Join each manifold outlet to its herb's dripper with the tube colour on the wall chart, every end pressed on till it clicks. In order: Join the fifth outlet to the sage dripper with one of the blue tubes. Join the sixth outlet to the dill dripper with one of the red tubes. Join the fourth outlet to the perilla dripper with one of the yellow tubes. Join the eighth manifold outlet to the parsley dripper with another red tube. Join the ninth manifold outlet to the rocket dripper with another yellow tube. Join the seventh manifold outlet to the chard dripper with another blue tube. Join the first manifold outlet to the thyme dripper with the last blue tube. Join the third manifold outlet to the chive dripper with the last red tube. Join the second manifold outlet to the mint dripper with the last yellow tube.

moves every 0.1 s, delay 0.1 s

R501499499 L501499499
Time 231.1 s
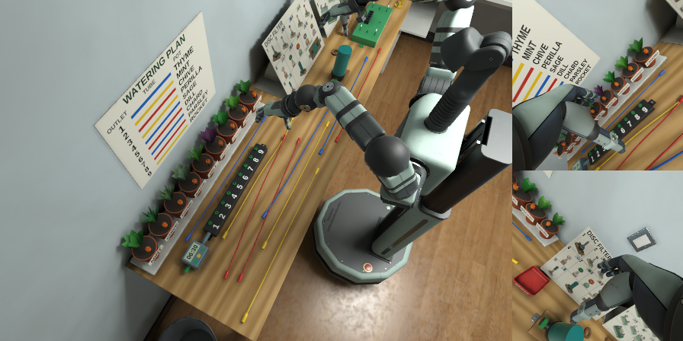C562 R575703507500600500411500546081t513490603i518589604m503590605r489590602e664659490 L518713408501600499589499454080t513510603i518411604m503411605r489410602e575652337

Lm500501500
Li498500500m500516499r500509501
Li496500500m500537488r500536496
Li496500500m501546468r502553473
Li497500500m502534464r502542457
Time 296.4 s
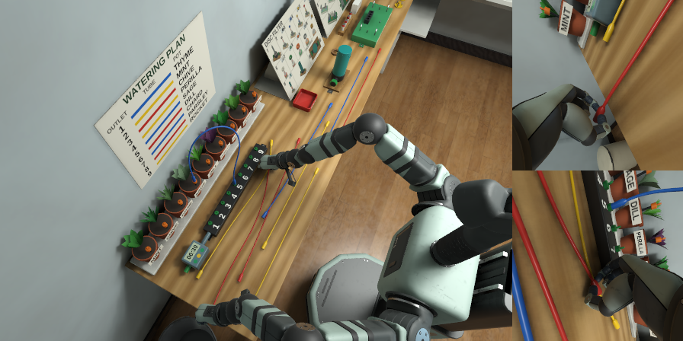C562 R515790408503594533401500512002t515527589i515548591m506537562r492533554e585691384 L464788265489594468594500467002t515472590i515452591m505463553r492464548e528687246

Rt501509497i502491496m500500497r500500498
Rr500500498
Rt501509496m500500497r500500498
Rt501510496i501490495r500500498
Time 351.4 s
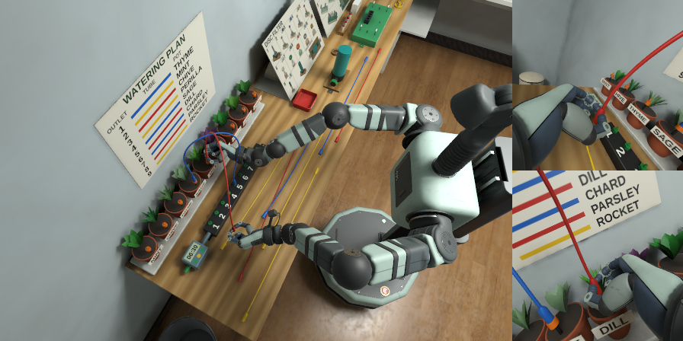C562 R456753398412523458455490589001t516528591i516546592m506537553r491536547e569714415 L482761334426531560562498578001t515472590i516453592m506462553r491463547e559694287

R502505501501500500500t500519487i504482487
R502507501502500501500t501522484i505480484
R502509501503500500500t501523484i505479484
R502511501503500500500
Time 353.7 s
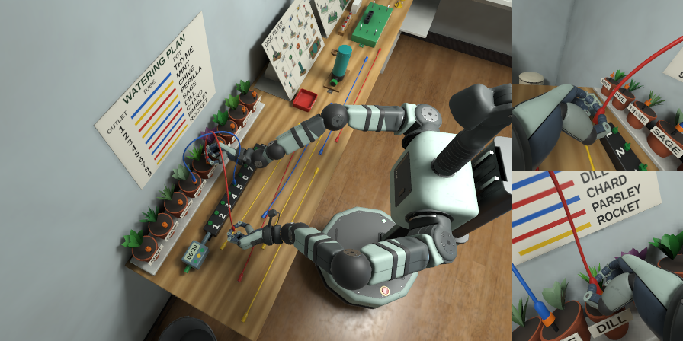C562 R456755398412524459455486588001t517528591i515546592m506537553r491536547e569716415 L482761334426531560563498578001t515472590i516453592m506462553r491463547e560694287

Rt500499500i499500500
R503500502500500499500i499501500
R506500503t500500499i500501499
R509499504t500500499i500501499 L501500502
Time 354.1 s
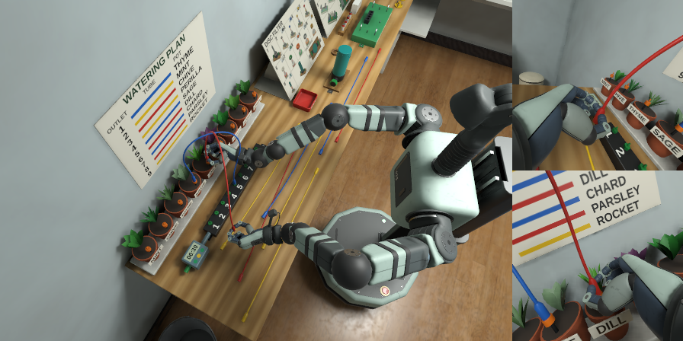C562 R456755398412524459455486588004t517526591i515547593m506537553r491536547e569715415 L482761334426531560563498578001t515472590i516453592m506462553r491463547e560694287

R514497507t500496499i499505499 L503500507
R518496509t499494501i499509500m500499504r500499504 L506500513
R521494510t498496500i499507500m500499506 L509501521
R522493511t498500500m500500507r501499505 L512503528
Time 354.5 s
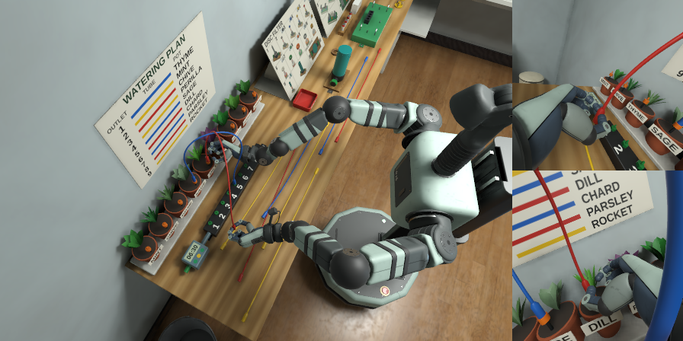C562 R461755401412525459455486588009t517523590i515552592m506537554r491536548e570710420 L483761336426531560563498578001t515472590i516453592m506462553r491463547e559695287

R524491512m500500505r501499504 L514504536
R527488513r500499504e509477516 L516505541
R530485513m499500502e511475516 L518505545
R531484513 L519505546e488540533
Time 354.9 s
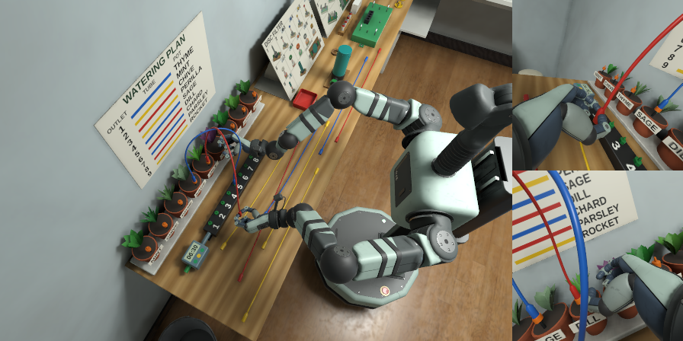C562 R471751405412524459455486588011t515523591i514556592m506536561r492534554e573700427 L488763350426531560563498578001t515472590i516453592m506462553r491463547e554705293

R531485514m500500501 L519505546e491538540
R531485514 L518505546e496536543
R529486512 L518505544499500500500e500544537
R526486510 L516505540e505547527
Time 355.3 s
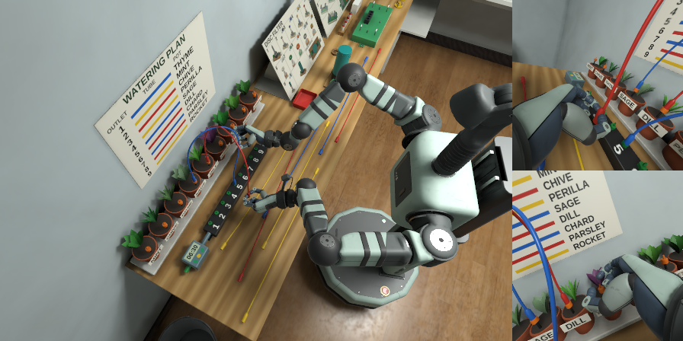C562 R483745411412525459455486588011t515523591i514556592m505536562r491534555e580690435 L495766369426531560563497578001t515472590i516453592m506462553r491463547e550722307

R521489508 L507507530500499499500t502492497e504526520
R518490506 L497508521t502490496i501510495e501498515
R514493505 L492507514t502491496i501509495
R511494504 L491506508t501490495
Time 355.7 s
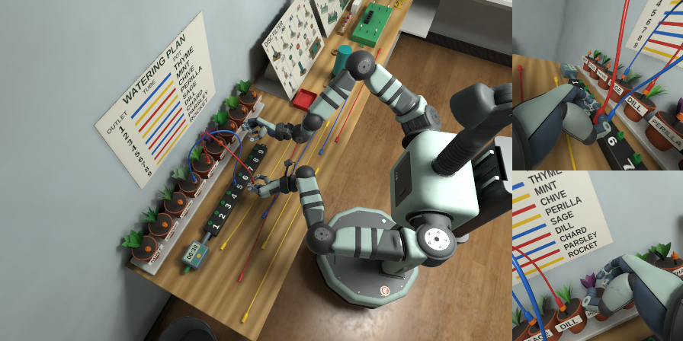C562 R492740415412524459455486588011t515523590i514556592m505536562r491534555e586684441 L497769383426532559562497579001t516472590i515453592m506462553r491463547e552733317

L494503503t501489494i502511493
Lt501493497i502507496
Li501507496
hold
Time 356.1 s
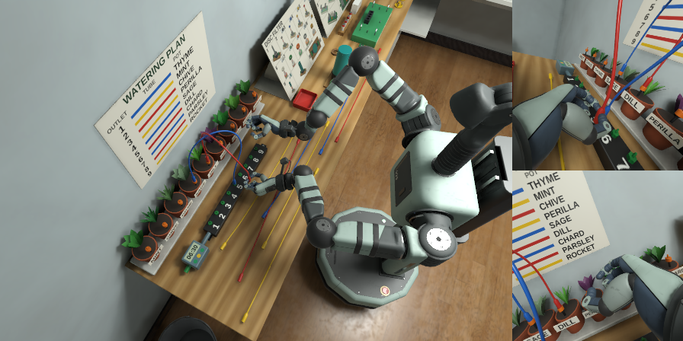C562 R495739417412524459455486588011t515523590i514556592m505536562r491534555e587682443 L494771386426532560562497578001t516472590i517453592m506462553r491463547e551729320

Lt500493497
hold
L502499499
R502499498 L502499498
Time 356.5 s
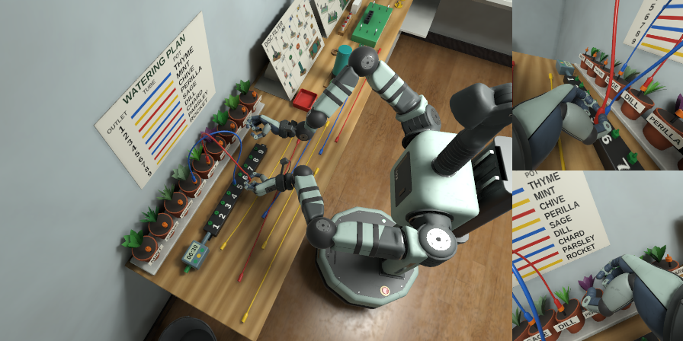C562 R495739416412524459455486588011t515523590i514556592m505536562r491534555e587682443 L494771385426532560562497578001t516472590i515453592m506462553r491463547e551729319

hold
hold
hold
hold
L499500503499500501500
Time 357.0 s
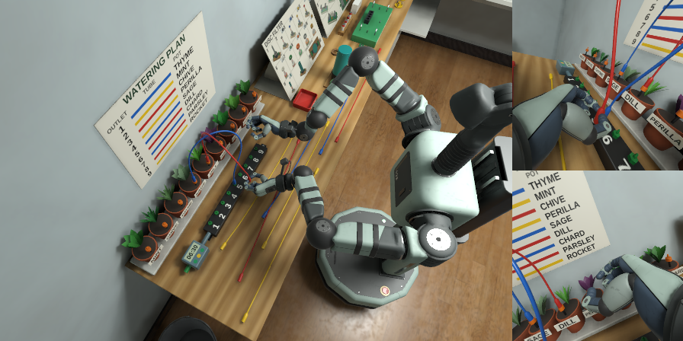C562 R495739416412524459455486588011t515523590i514556592m505536562r491534555e587682443 L495771385426532560562497578001t516472590i515453592m506462553r491463547e551729319

L496501507498500501500
L491501512497500501500
L488502516496500502500
L486502517495500502500
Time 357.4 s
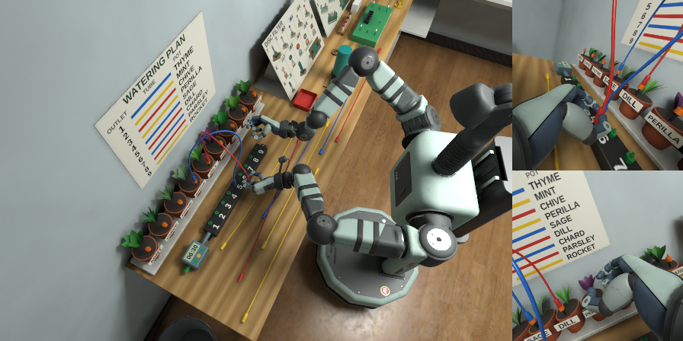C562 R495739416412524459455486588011t515523590i514556592m505536562r491534555e587682443 L492772388426533559562500578001t516472590i515453592m506462553r491463547e552728323

L487502517495500502500t500492496i502508495
L490502513t500490495i502509494
L493501509498500501500t500489494i502511493
Lt500493497i501507496
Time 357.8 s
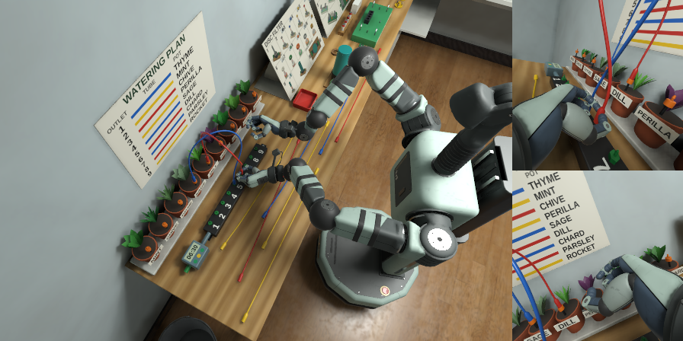C562 R495739416412524459455486588011t515523590i514556592m505536562r491534555e587682443 L486773395425534557562506578001t516472590i516453592m506462553r491463547e554726333

L500499500
hold
hold
hold
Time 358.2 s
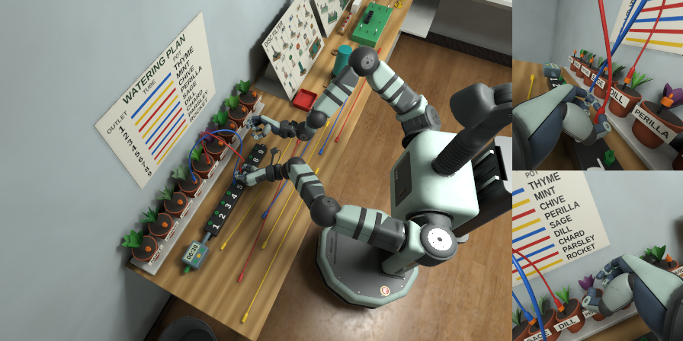C562 R495739416412524459455486588011t515523590i514556592m505536562r491534555e587682443 L485773396425534556562507578001t516472590i517453592m506462553r491463547e555726334

hold
L502502499
L503504500
L503505500
L502505499
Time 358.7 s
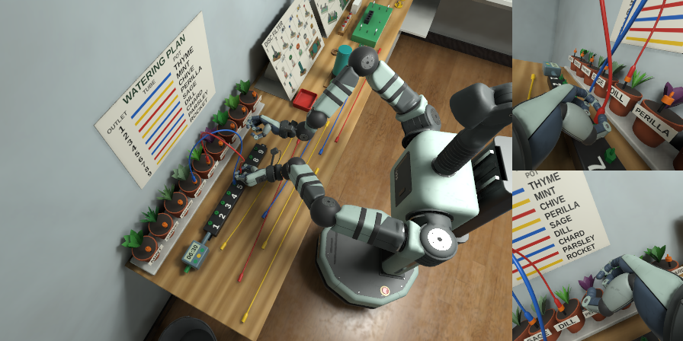C562 R495739416412524459455486588011t515523590i514556592m505536562r491534555e587682443 L486774396425534556562507578001t516472590i517453592m506462553r491463547e555727335

L500505498501500498500
L500504498501500496500
L500503498502500495500
L500504499502500495500t500491496i500509495
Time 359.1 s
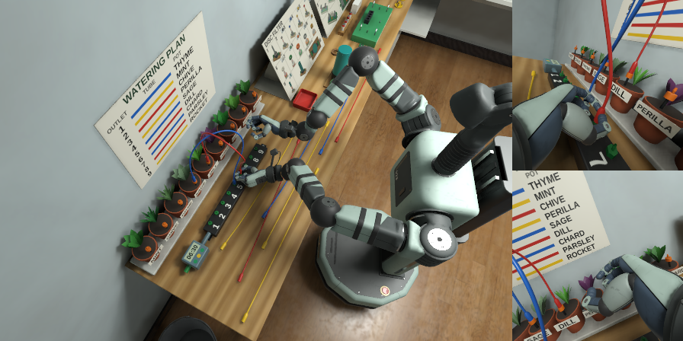C562 R495739416412524459455486588011t515523590i514556592m505536562r491534555e587682443 L486776396426536557562505578001t516472590i517453592m506462553r491463547e555727335

Lt500489495i500510494
Lt500488494i501512493
Lt501486493i501513492
Lt501485492i499514491
